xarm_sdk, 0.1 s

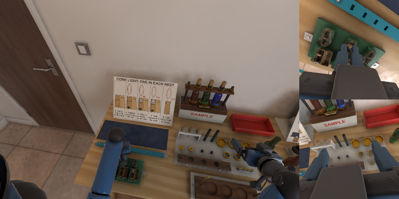R 453 -328 303, 82 0 -57, 0 -100 0, 94. L 398 214 62, -1 -1 -100, 31 -95 1, 11. Base. Camera 109 14 866, 67 12 -73, 18 -98 0
right.set_servo_cartesian([452.7, -328.1, 303.0, -179.9, -55.0, -0.1])
right.set_gripper_position(850)
left.set_servo_cartesian([398.1, 213.5, 61.8, 179.6, 1.0, 17.8])
left.set_gripper_position(99)
base.move(0.0, 0.0, 0.0)

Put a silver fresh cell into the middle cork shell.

right.set_servo_cartesian([452.3, -328.2, 303.2, -179.9, -55.0, -0.1])
left.set_servo_cartesian([378.1, 208.2, 61.0, 179.6, 0.3, 2.4])
left.set_gripper_position(88)
